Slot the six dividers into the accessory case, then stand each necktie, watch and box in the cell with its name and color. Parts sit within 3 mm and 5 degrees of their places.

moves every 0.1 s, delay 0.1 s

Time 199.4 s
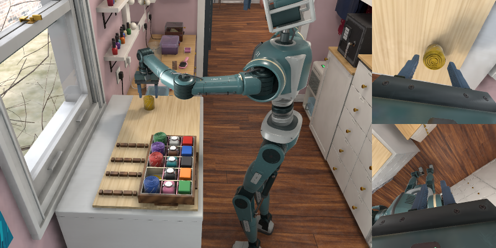C535 R580610667500600499547500588030e642590687 L454695587501600500400501505068e499648527

L500509500
L500504500
L500501500
L500500500500500500482
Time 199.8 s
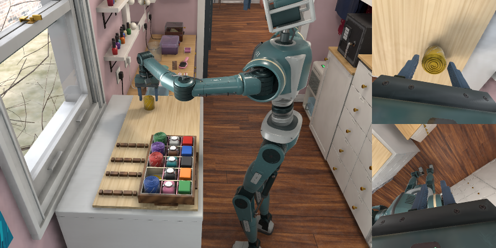C535 R580610667500600499547500588030e642590687 L454698587501600500400501505068e499650526

hold
hold
hold
hold
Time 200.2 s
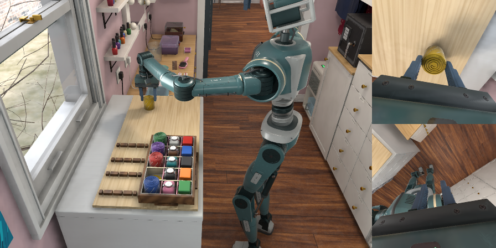C535 R580610667500600499547500588030e642590687 L454698587501600500400501505053e499650526

hold
L500498500500500500496
L500486500
L500471499
L501460490
L503457479
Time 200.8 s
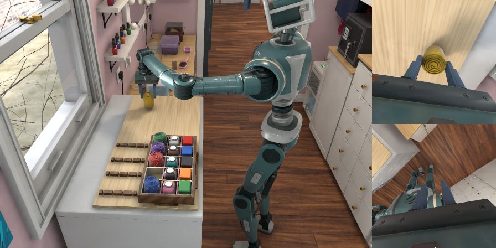C535 R579610667500600499547500588030e642590687 L454692587501600501400501505053e499647526

L505467464
L507480452
L507493445500500500500
L508498444
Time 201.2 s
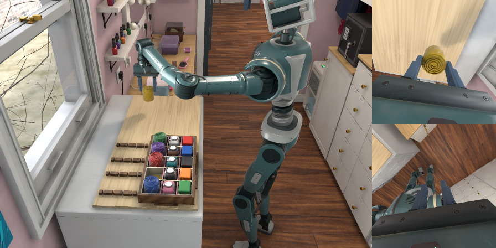C535 R580610667500600499547500588030e642590687 L456678573500600501400500505053e501642514

L508500445
L508500445
L508501445
L508501444
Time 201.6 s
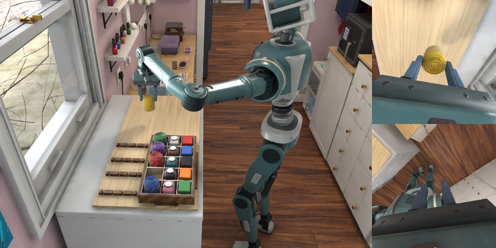C535 R580610667500600499547500588030e642590687 L459677548500600501400500505053e509643495

L508500444
L507499445
L507500445
L508501445499500500500
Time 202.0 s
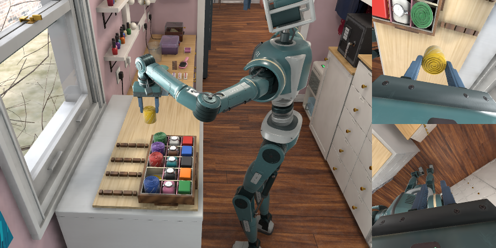C535 R580610666500600499547500588030e642590687 L462678524500600501400500505053e520644480

L508500445
L508499444
L507500445
L507500445
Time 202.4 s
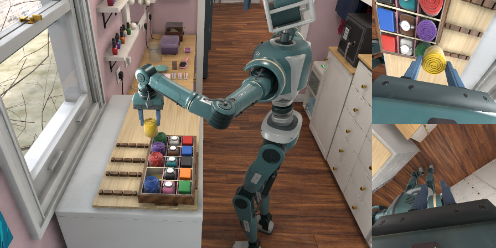C535 R580610667500600499547500588030e642590687 L465678500501600501400501505053e531645470

L507500445
L508500444
L508501445
L507502447
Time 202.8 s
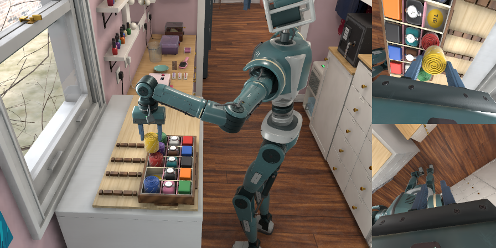C535 R580610667500600499547500588030e642590687 L468678476501600501400501505053e540644464

L505505458
L504507472e505503497
L502505486e503503498
Le501502499
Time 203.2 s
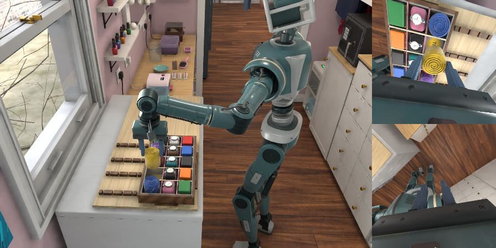C535 R580610666500600499547500588030e642590687 L471680458501600501400501505053e543644463

L500500500
hold
L500502500
L500513501500500501500
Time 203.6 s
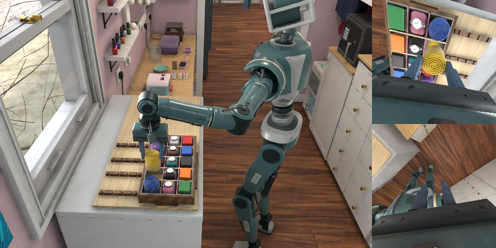C535 R580610667500600499547500588030e642590687 L471680457501600500400501505053e543645463

L501525501
L501530501
L500530501
L500523500
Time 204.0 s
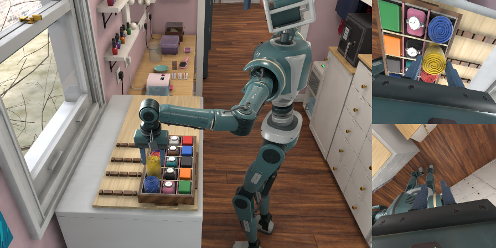C535 R580610666500600499547500588030e642590687 L471689457500600500400500505053e546645461

L500513500
L500505500
L500502501499500500510
L500501500499500500504
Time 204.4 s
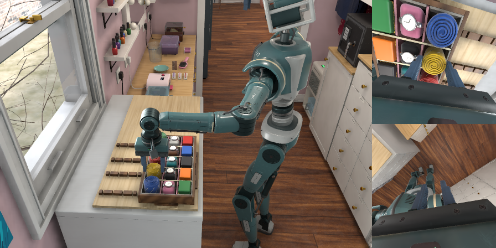C535 R580610667500600499547500588030e642590687 L471696457500600500400500505053e547645461

L500500500
hold
L500499500
L500496500
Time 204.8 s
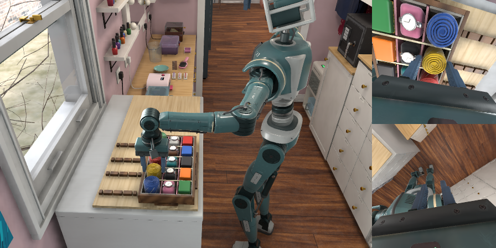C535 R580610667500600499547500588030e642590687 L471696457500600499400500505057e547645461

L500491500
L500483500
L500476500
L501467501
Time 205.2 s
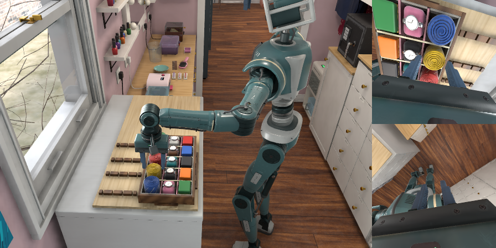C535 R580610667500600499547500588030e642590687 L471691457500600499400500505057e546645461

L503462503500500500523
L509465509
L514473516e506503497
L515485517e509503495
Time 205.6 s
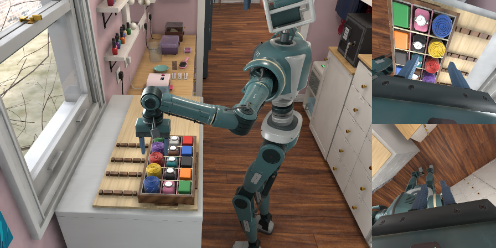C535 R579610667500600500547500588030e642590687 L474676460500600499400500505073e546644462

L513495514e509503495
L508500509
hold
hold
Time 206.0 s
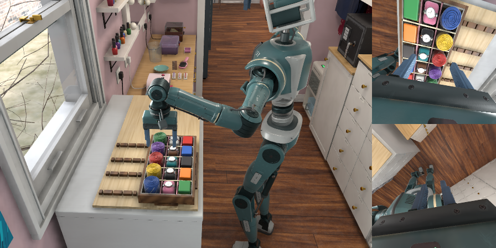C535 R580610666500600499547500588030e642590687 L478674465499600499400500505080e549646460

hold
hold
hold
hold
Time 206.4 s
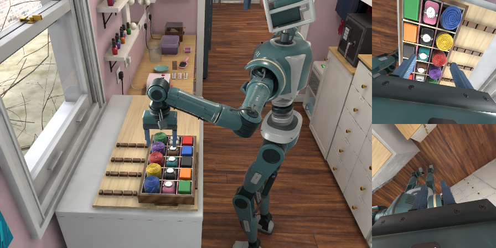C535 R580610667500600499547500588030e642590687 L478674465500600499400500505080e549646460

hold
hold
hold
hold
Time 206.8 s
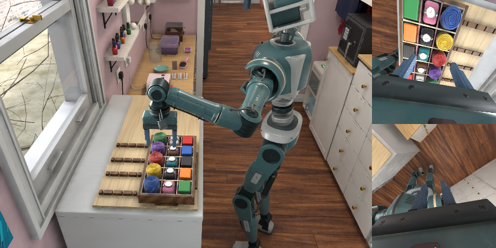C535 R580610667500600499547500588030e642590687 L478674465500600499400500505080e549646460

done
